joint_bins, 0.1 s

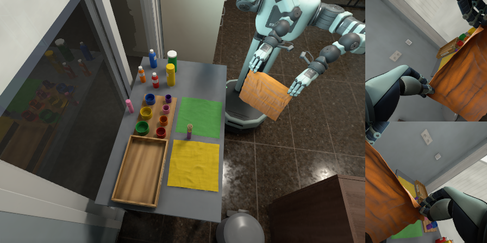R joints 150 -8 53 117 69 3 43, 494 -55 267, 32 -12 -94, 88 -33 35, 0, tips 13 37 103, 17 50 106, 3 47 104, -11 42 102. L joints 100 49 100 112 56 21 -58, 564 116 263, 30 -17 -94, -84 41 -34, 0, tips 12 -34 106, 16 -44 106, 2 -43 108, -10 -38 103. Torso joints 726. Base. Camera 1265 -131 971, -47 -17 -87, -37 93 1

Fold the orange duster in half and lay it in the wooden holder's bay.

128 128 128 128 128 128 128 0 128 128 128 128 128 128 128 128 128 128 128 128 128 129 128 128 128 128 128 2 128 128 128 128 128 128 128 128 128 128 128 128 128 137 145 126
